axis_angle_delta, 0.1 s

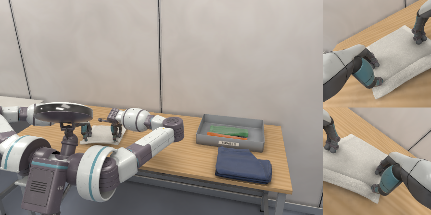R 791 73 825, -2 8 -100, 98 18 0, 42, tips 22 27 153, 30 87 155, 6 91 154. L 749 276 824, 2 -9 -100, -98 -17 0, 43, tips 21 -25 153, 30 -88 155, 6 -90 154. Base. Camera -790 -738 1799, 88 26 -40, 28 -96 -2

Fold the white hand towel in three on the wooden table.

right position: -0.3 0.0 -0.1; rotation: 0.03 0.70 0.71 0.1; gripper: 5.3; thumb: 0.0 -0.7 0.0; index: 0.0 0.3 0.0; middle: 0.0 0.4 0.0
left position: -0.3 0.0 -0.1; rotation: -0.63 0.76 0.17 0.1; gripper: 5.1; thumb: 0.0 0.2 0.0; index: 0.0 -0.3 0.0; middle: -0.1 -0.7 0.1
base: 0.0 0.0 0.0
